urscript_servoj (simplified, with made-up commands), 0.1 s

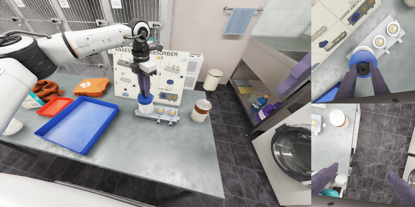R joints -19 136 38 95 -46 95 -149, 405 -308 355, 0 0 -100, 0 -100 0, 128. L joints 99 28 -91 77 -83 95 -167, 541 156 170, 1 0 -100, -59 -81 0, 31. Torso joints 392. Base. Camera 150 17 504, 69 15 -71, 21 -98 0
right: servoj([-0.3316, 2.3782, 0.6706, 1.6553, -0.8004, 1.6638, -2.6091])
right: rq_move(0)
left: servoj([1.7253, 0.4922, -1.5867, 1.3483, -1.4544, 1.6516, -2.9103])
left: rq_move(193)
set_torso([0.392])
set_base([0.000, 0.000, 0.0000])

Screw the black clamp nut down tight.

right: servoj([-0.3297, 2.3768, 0.6705, 1.6573, -0.8006, 1.6640, -2.6082])
left: servoj([1.7269, 0.4938, -1.5858, 1.3528, -1.4531, 1.6532, -2.9058])
left: rq_move(163)
set_base([0.000, 0.000, 0.0003])
